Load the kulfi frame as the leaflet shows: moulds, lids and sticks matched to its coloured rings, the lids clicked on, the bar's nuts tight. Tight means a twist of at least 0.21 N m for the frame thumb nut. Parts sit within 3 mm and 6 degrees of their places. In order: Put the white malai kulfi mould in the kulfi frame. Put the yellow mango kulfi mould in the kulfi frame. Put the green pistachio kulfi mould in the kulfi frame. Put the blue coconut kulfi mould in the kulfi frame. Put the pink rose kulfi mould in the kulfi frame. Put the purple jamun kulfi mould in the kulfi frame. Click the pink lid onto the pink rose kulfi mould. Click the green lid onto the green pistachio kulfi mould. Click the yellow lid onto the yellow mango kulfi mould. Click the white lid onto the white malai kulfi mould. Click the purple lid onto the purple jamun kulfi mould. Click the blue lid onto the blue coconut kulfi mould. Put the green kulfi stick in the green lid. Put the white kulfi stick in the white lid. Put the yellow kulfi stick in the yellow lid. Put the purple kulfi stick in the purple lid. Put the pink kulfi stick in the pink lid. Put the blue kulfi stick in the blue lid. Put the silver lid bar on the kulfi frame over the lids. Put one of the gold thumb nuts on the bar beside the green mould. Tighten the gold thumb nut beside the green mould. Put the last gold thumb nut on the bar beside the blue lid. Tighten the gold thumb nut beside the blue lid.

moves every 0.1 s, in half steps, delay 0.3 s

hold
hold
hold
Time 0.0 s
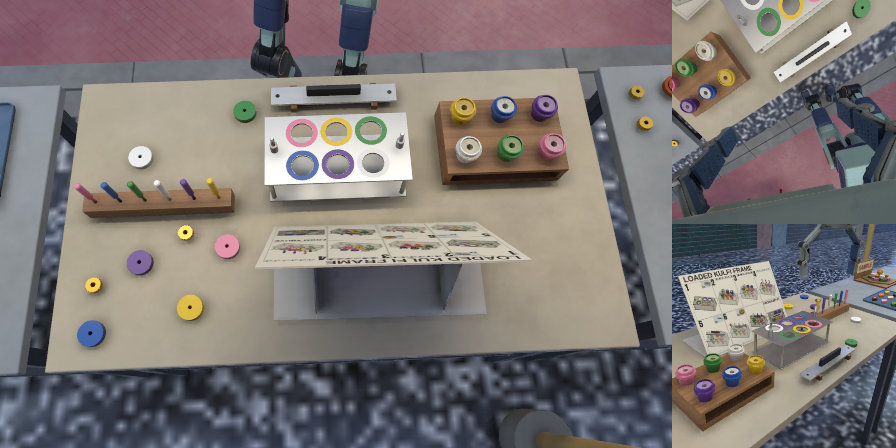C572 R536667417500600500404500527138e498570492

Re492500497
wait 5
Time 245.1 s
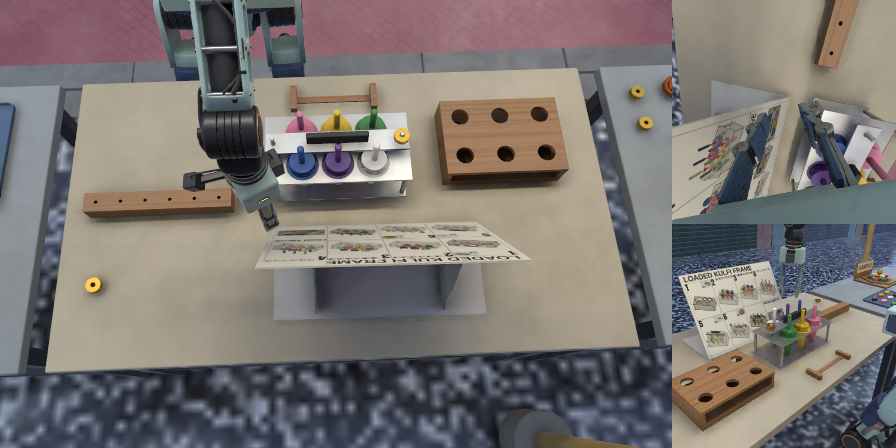C572 R467715325500600500446500584047e462593395

R418520474500468500500
R418522474500468500500
R420522474500468500500
R418520474500468500500
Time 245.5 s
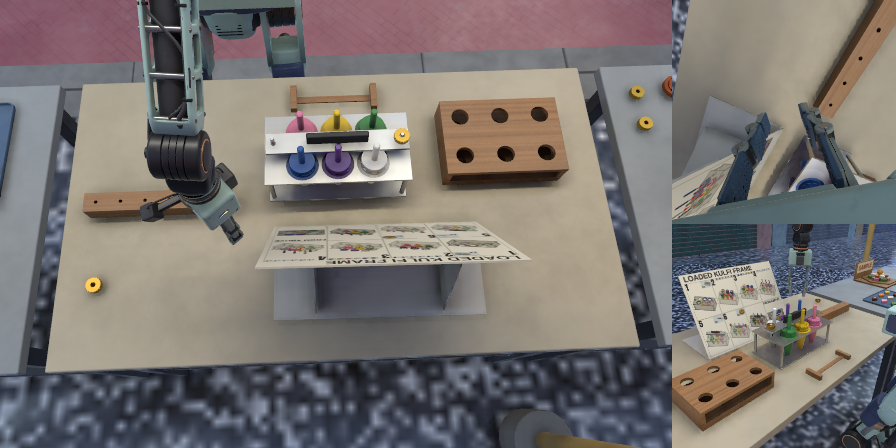C572 R449719319500600500427500568047e452596389

R418520474498468500500
R420522474498468500500
R418520474500466500500
R418520472500468500500
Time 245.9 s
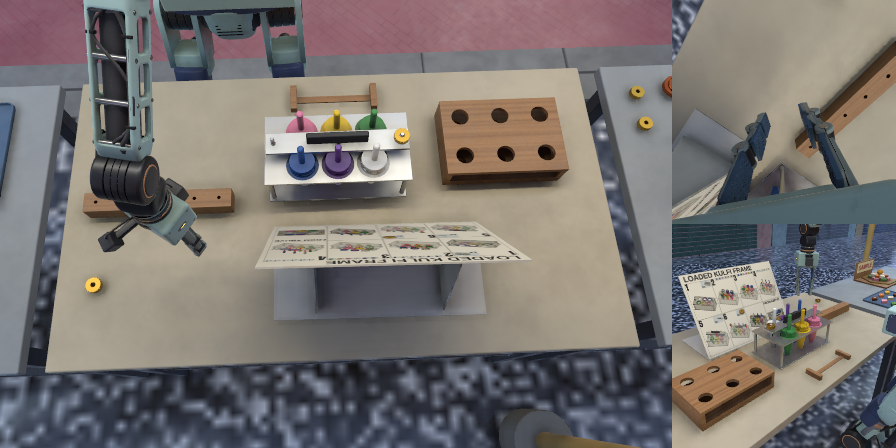C572 R431724314500600500412500548047e440602383

R418520472498468500500
R418522474498468500500
R420522474498468500500
R418522474500468502500
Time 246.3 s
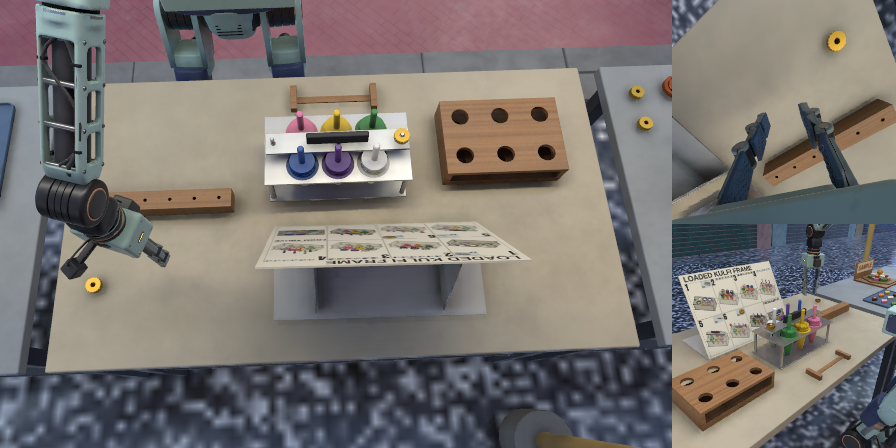C572 R415728309500600501404500528047e431608380

R422520474498470500500
R428518476498472500500
R442514483498478500500
R465510489498486500500
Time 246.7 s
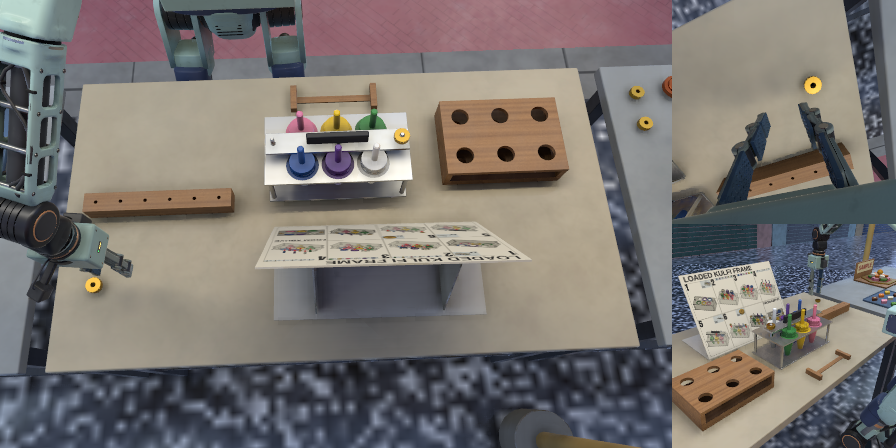C572 R395733303500600501400500500047e416621375

R485504493498494502500
R496500498500498502500
hold
hold
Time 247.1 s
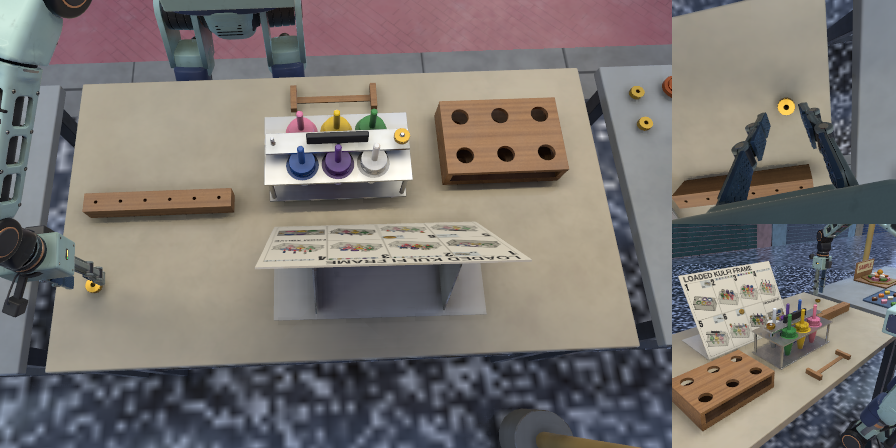C572 R384736300501600500401501486047e411627374

R500508500
R500518502
R500532502
R500538502
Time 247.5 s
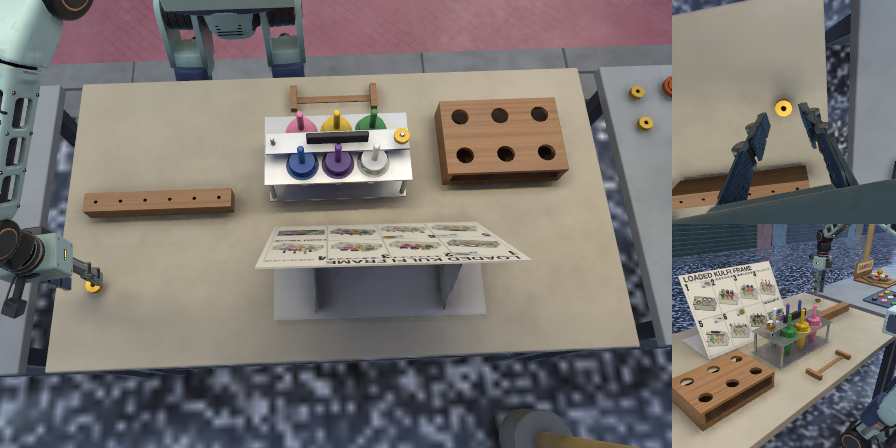C572 R384736299500600500401500485047e411628374

R500538502
R500532502
R500522500
R500512498
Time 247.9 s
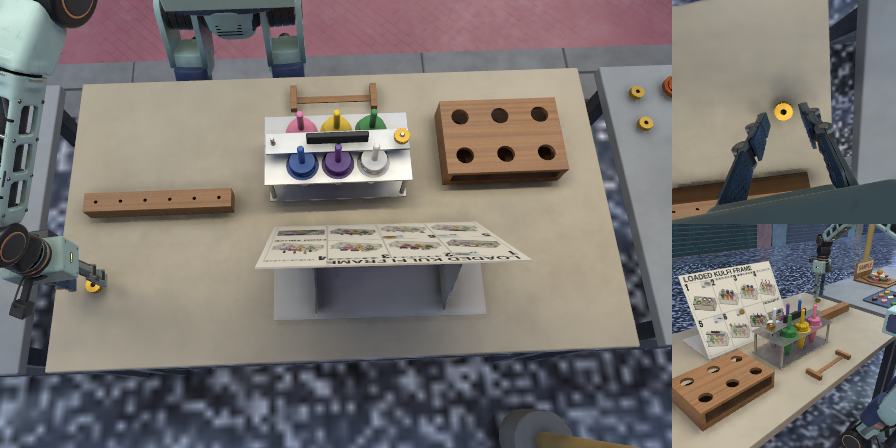C572 R384742300500600500401500485047e411631373

R500506500
hold
hold
R500500500500502500474
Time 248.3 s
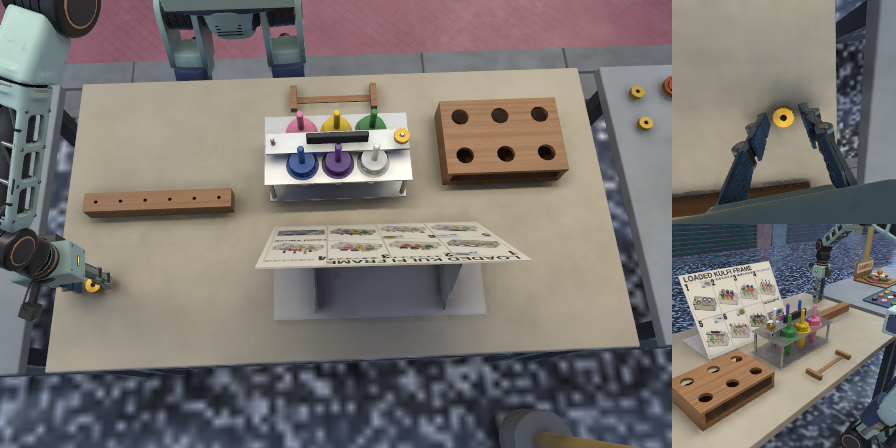C572 R384748300500600500401500485047e410634372

hold
hold
hold
hold
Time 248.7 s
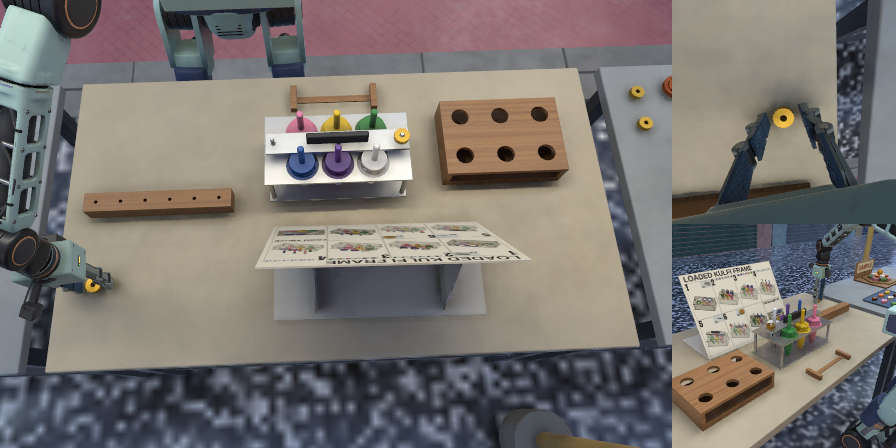C572 R384748300500600500401500486045e410634372

hold
R500500500500498500492
hold
hold
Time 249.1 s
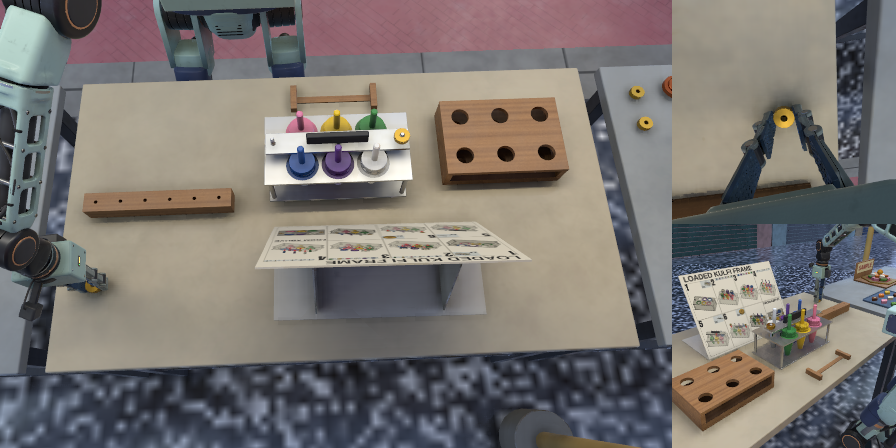C572 R384748300500600500401500486028e410634372

hold
hold
R506490504500496500500
R515480511500488500500
R536468527500468500500
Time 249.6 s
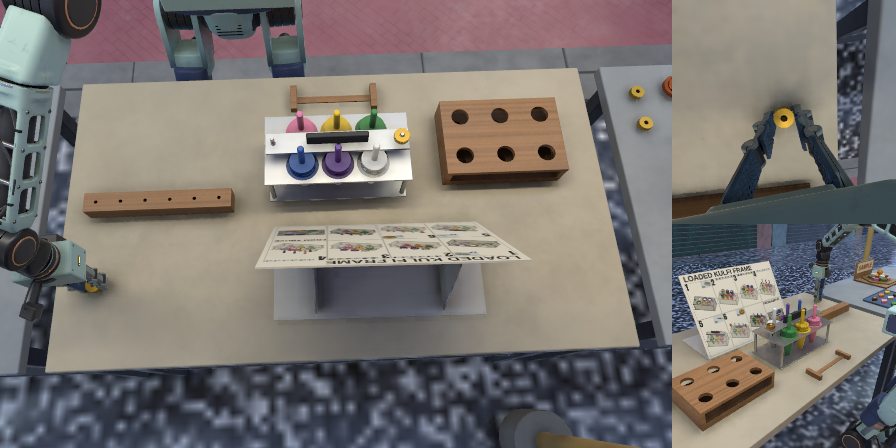C572 R384748300500600500401500485028e410634372

R555464542500450500500
R570460553500436500500
R577462560502428500500
R581464564502424500500
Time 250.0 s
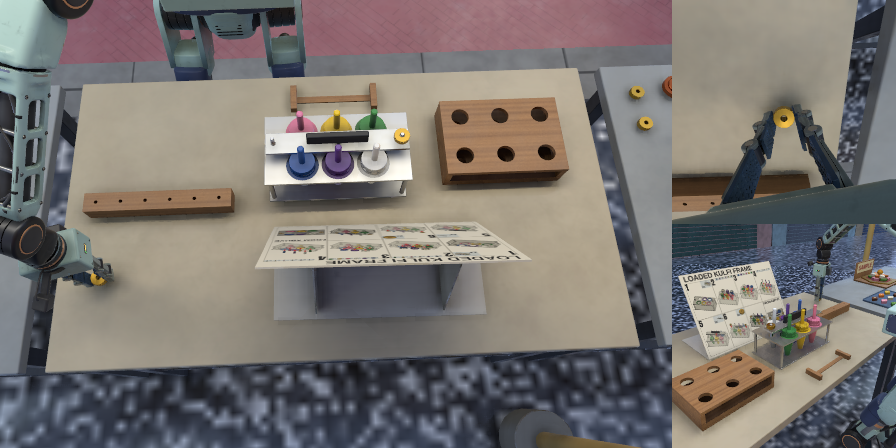C572 R391742305500600499407499463028e413622376

R579466562502426500500
R579466562502426500500
R579466564504426500500
R579466564504426500500
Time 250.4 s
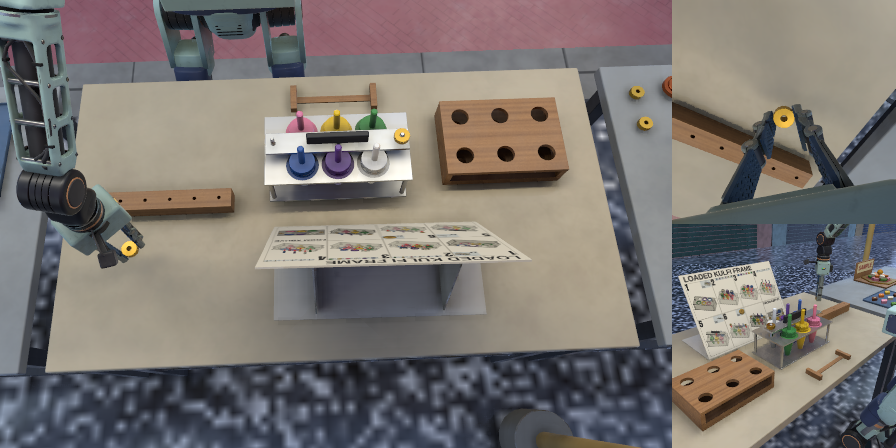C572 R406735317499600499435498424028e416609383

R579466560502428500500
R581464562502426498500
R579466562502426498500
R579466562502424500500
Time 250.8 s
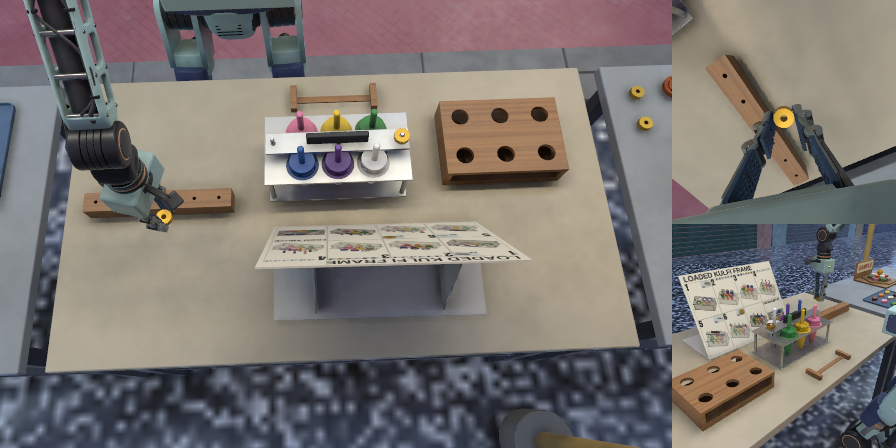C572 R426726332499600499494499400028e422593395

R579466562502426500500
R579466562502428500500
R579466560502428500500
R579466560502426500500
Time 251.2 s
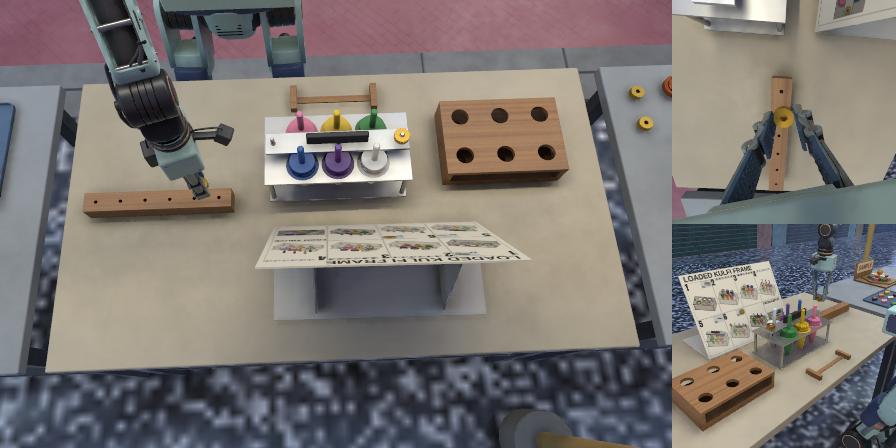C572 R444719346500600499549499413028e426584405

R577466560504426500500
R575468558504428500500
R573470554502434500500
R555478542502450498500
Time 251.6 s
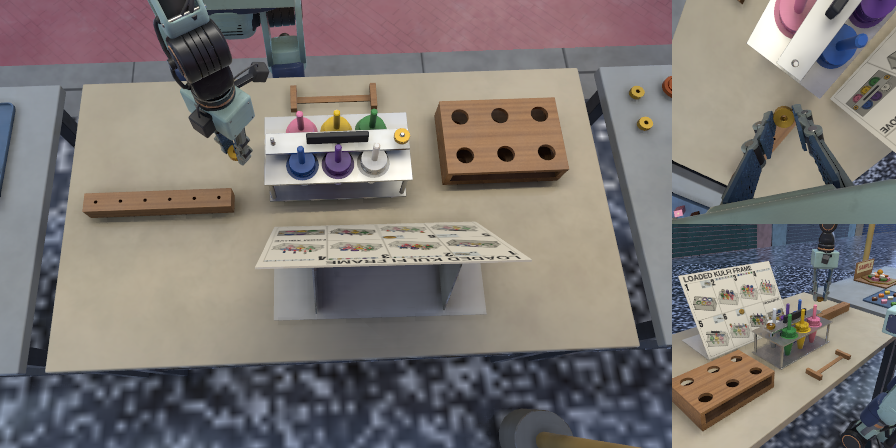C572 R460712357499600499584500446028e429580411

R534486527502468498500
R515494511502486498500
R506498502
hold
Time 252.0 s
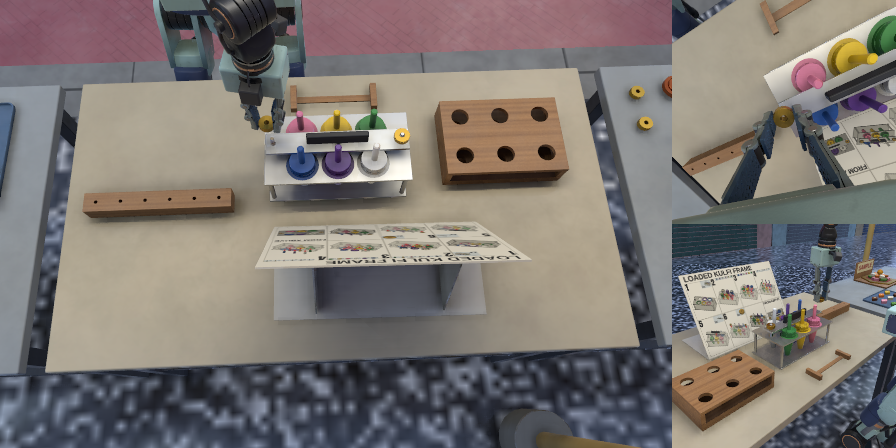C572 R473706368499600499599501487028e433576418

hold
R499502492
R499506486
R498514478
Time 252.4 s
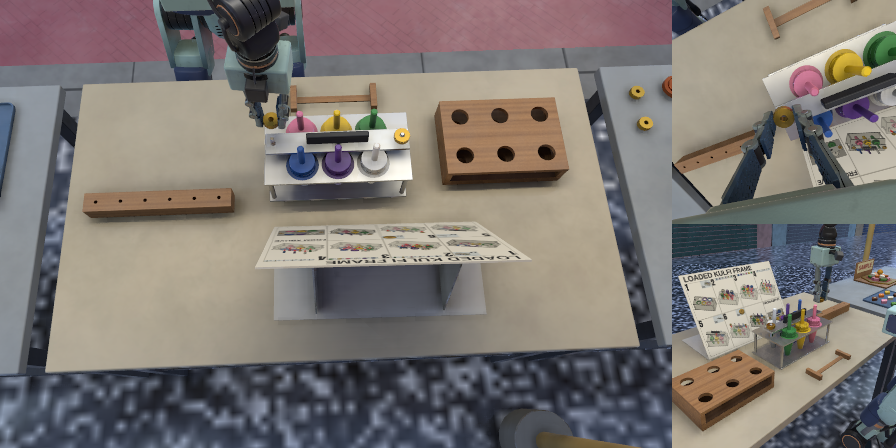C572 R475706368500600500600500491028e433576419

R498518476
R499518484
R500518494
R500520500
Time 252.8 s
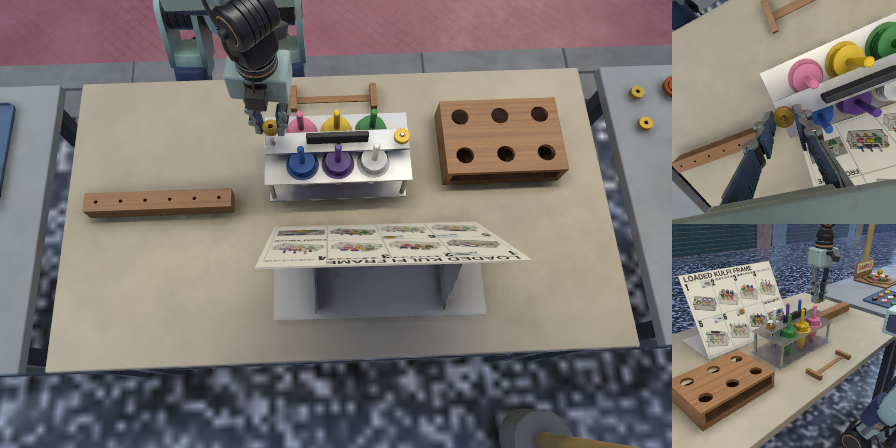C572 R474708365500600500600500491028e432577415

R500520500
R500518500
R500518500
R500514500
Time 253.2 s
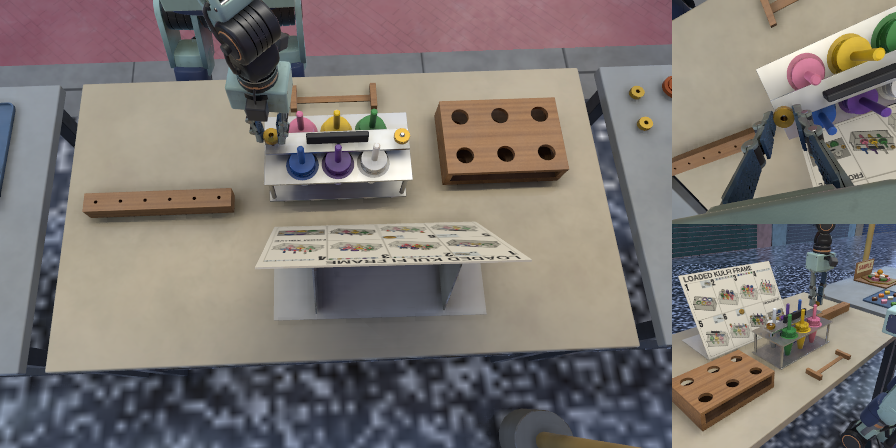C572 R474713364500600500600500491028e432580410

R500508500
R500508500
hold
hold
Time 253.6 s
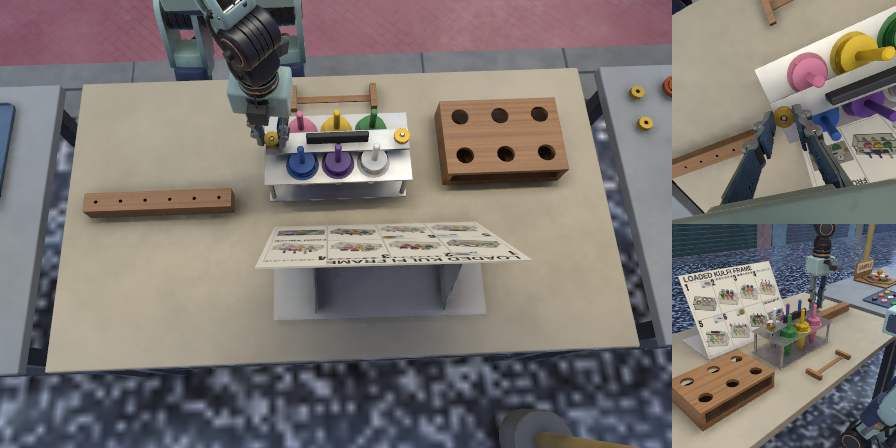C572 R474715364500600500600500491028e432581408

R500508500500546500500
R500508500500592500500
R500508500498610500500
R502508500498612500500
R502508500500612500500
R502506500500610500500
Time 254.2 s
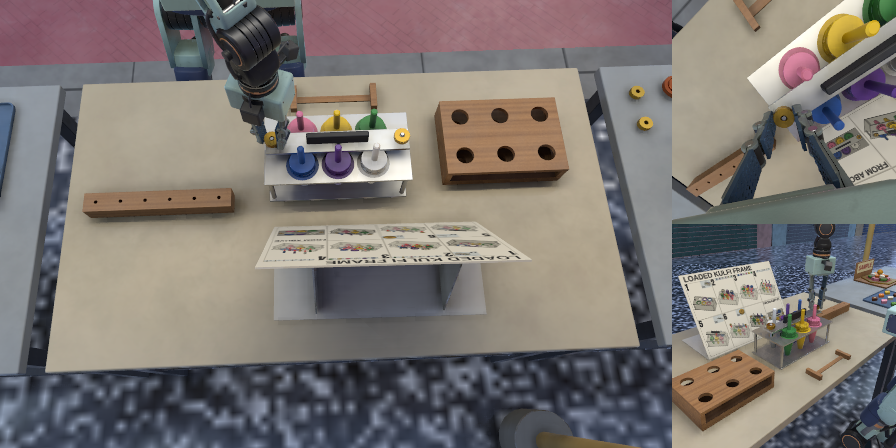C572 R474715364500600500591500459028e435580409

R502506500500612500500
R502506500500612498500
R502506500498612498500
R502506500500612500500
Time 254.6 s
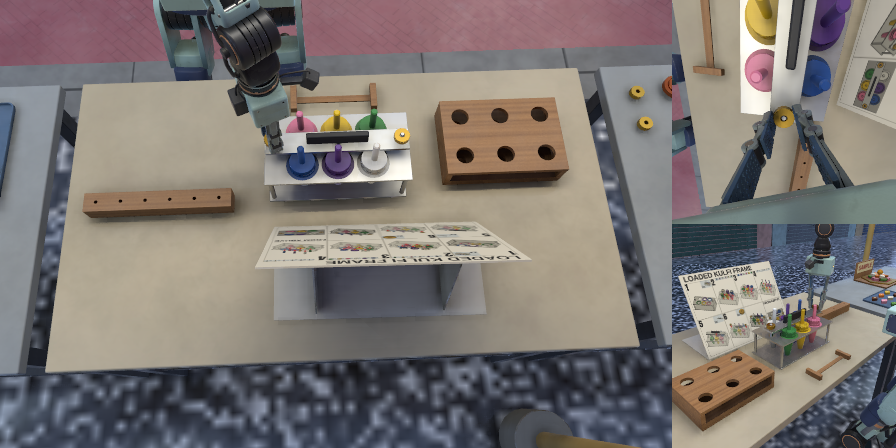C572 R474715364500600500531500405028e442579412

R502506500500612500500
R502506500500610500500
R502506500500610500500
R502506500500610500500
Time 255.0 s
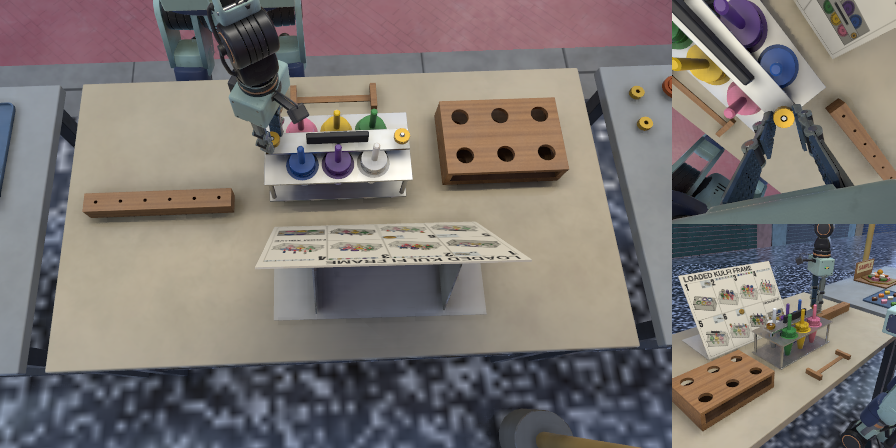C572 R474716364500600500442500419028e448577414

R502506500500612500500
R502506500500612500500
R502506500500610500500
R502506500500612500500
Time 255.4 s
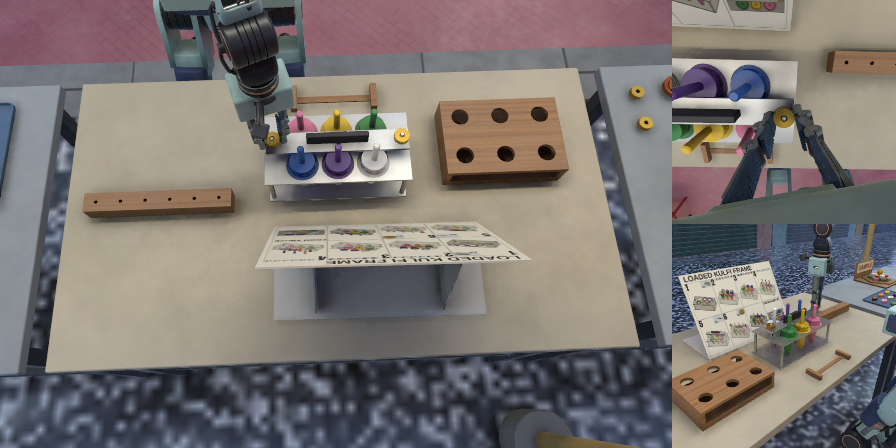C572 R474716364500600500403500478028e452577416

R502506500500612500500
R502506500500610500500
R502506500500610500500
R502506500500612500500
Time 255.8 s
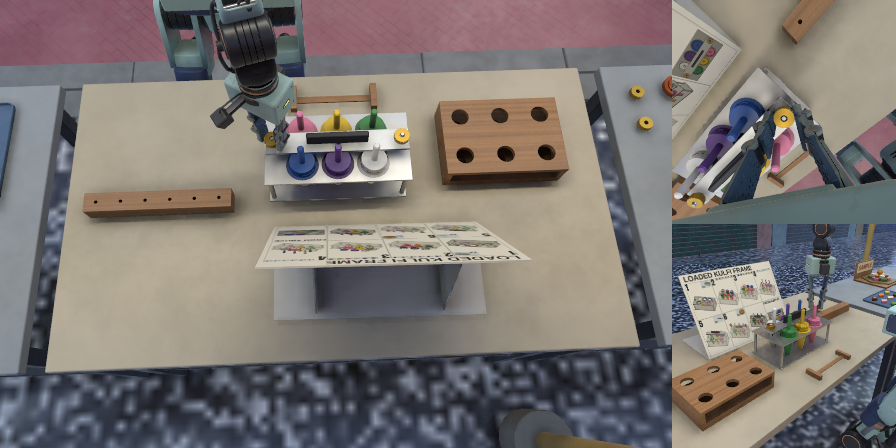C572 R474716364500600500418500557028e457577417

R502506500500612500500
R504506500500610500500
R504506502500612500500
R504506502500604500500
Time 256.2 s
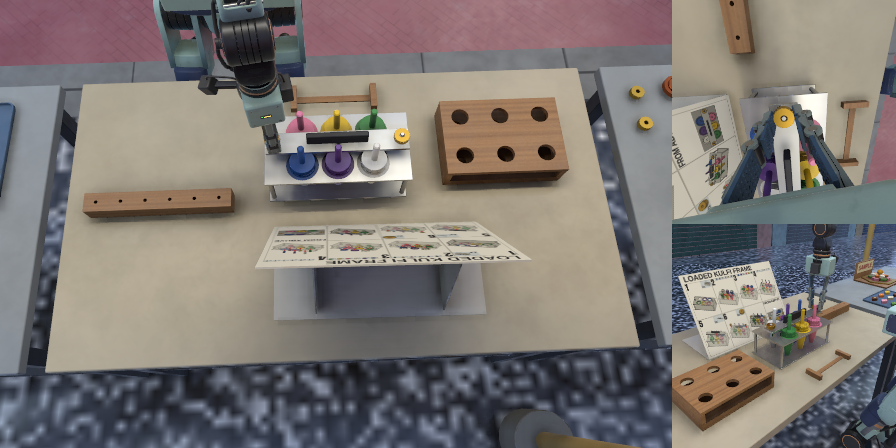C572 R474716364500600500487500599028e462578419

R504506502500566500500
R504506502500524500500
hold
hold
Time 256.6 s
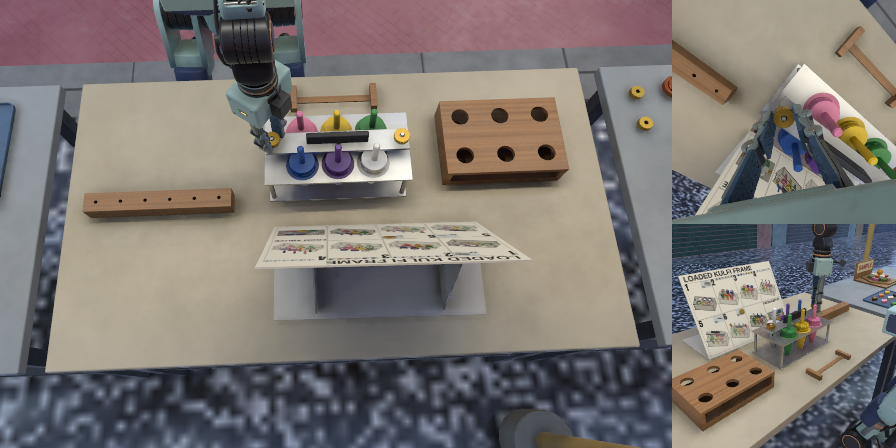C572 R474716363500600499567500574028e468579421

R504506502500500500514
R504506502500500500512
R502504500
hold
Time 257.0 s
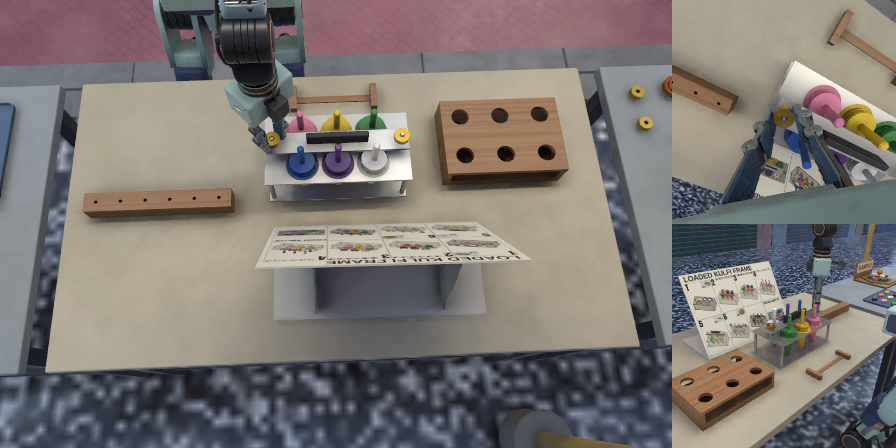C572 R474716363500600499570501571028e468579421

R500500500500476500500
R500500500500432500500
R500498500500400500500
R500498500500390500500
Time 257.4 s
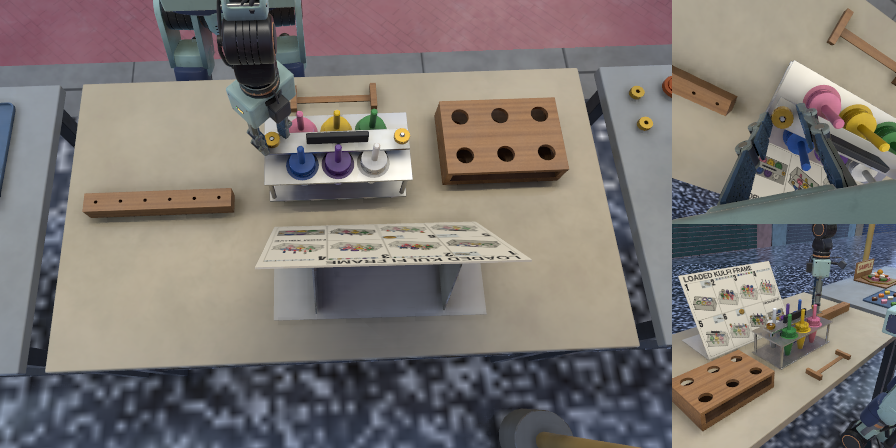C572 R474716364500600499569501573040e468579421

R500500500500390500500
R500500500500390500500
R498500500500388500500
R498500500500388500500
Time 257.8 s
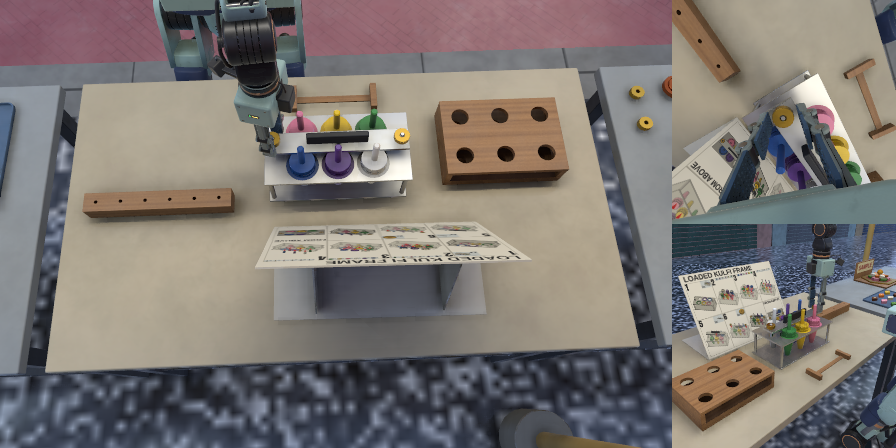C572 R474716364500600499503501600040e463578419

R500500500500392500500
R500500500500392500500
R500500500500390500500
R500500498502390500500
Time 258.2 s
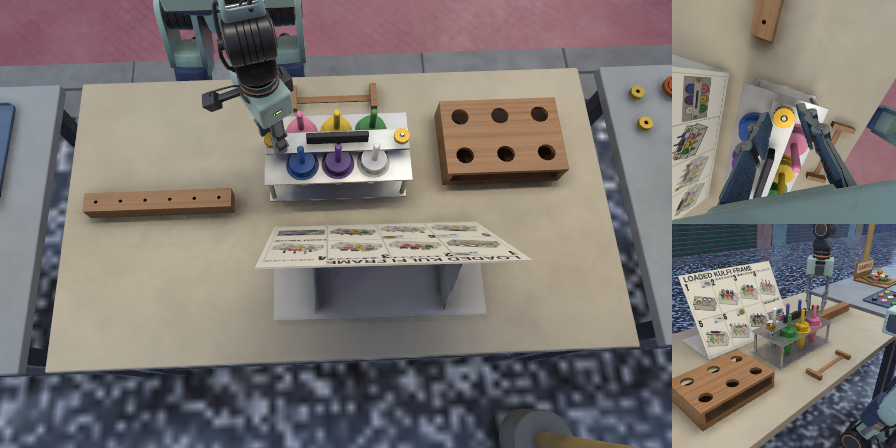C572 R474716364500600499434500575040e459577418

R500500498500390502500
R500502500500392500500
R500500502500390500500
R498500500500388500500
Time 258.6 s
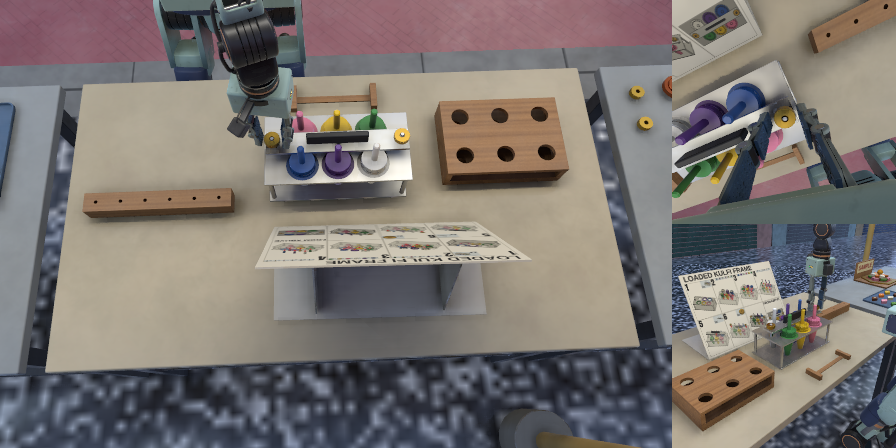C572 R474716364500600500400500502040e454577416

R500500500500388500500
R500500500500390500500
R500500500500392502500
R498500500500390502500
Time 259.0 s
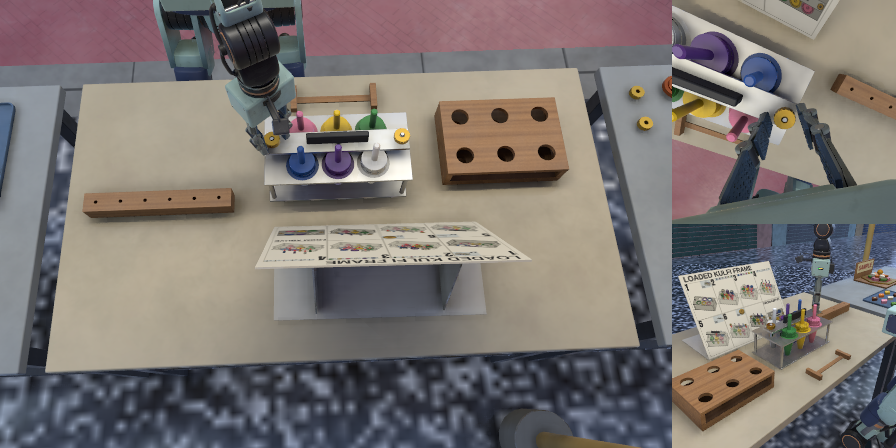C572 R474716364500600499431500427040e449578414

R500502500502390500500
R500502500502390500500
R500500498500390500500
R500500500500390500500
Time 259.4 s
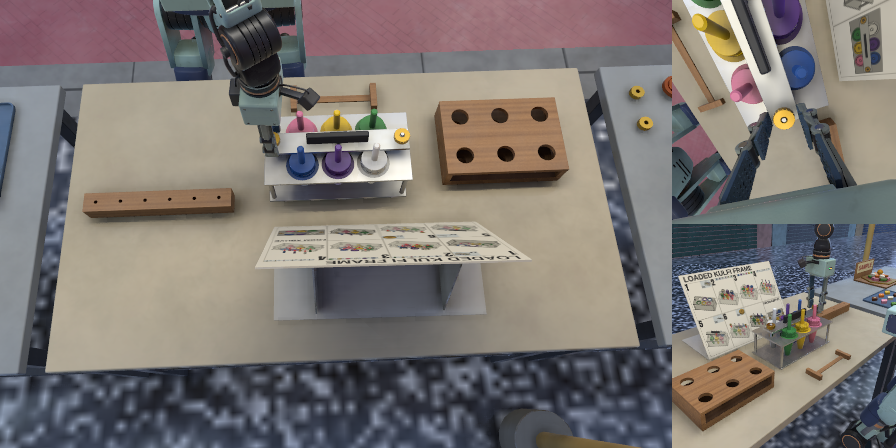C572 R474716364500600499508499400040e444578412

R500500500500406500500
R500500500500432500500
R500500500500460500500
hold
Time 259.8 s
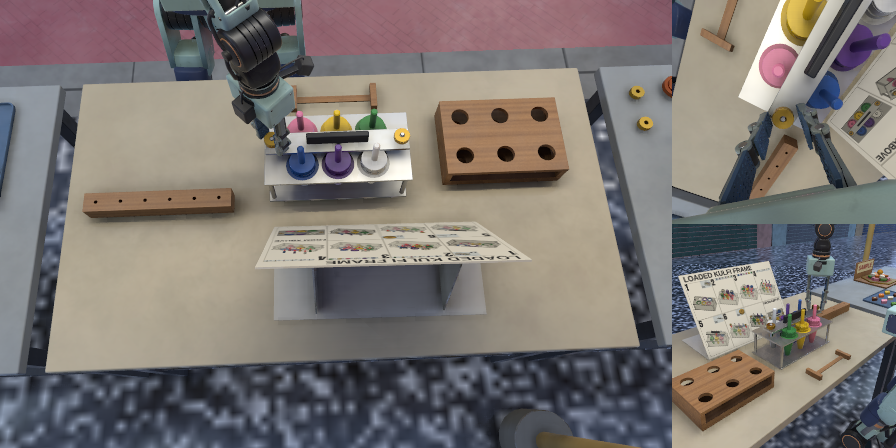C572 R474716364500600500585500447040e436580409

R500500500500498500500
hold
R500500500500500500481
hold
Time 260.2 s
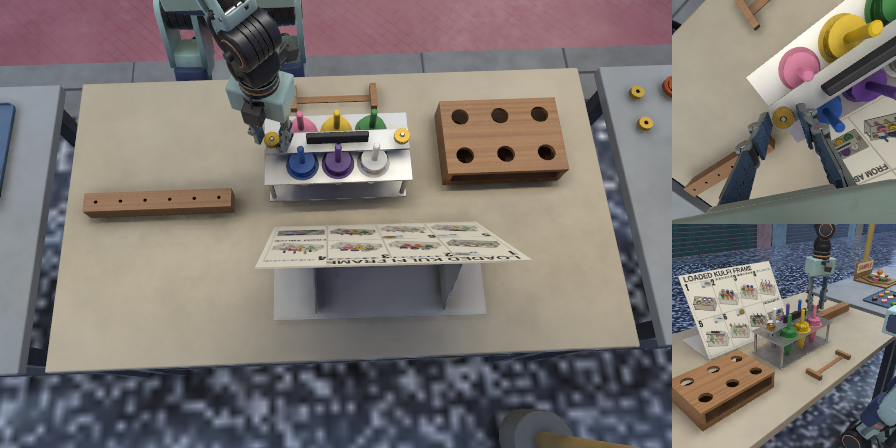C572 R474716364500600500595500470040e435581408

hold
hold
hold
hold
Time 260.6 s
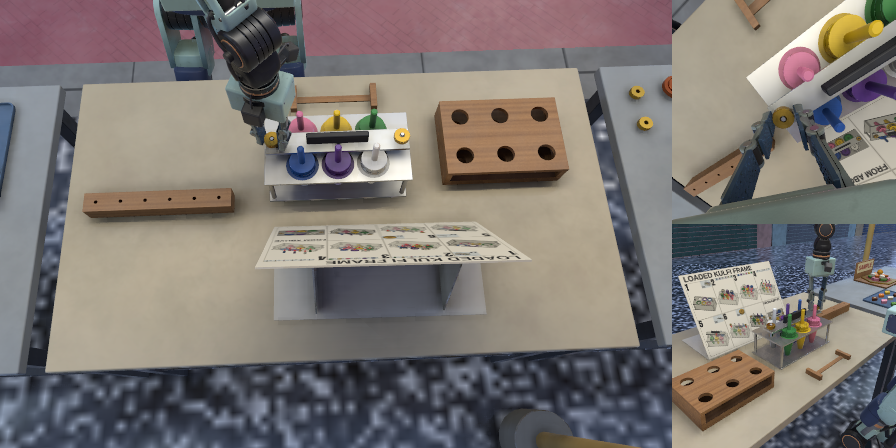C572 R474716364500600500595500470029e435581408

R500500500500524500492
R502500500500566500500
R502500500500596500500
R502500500500606500500
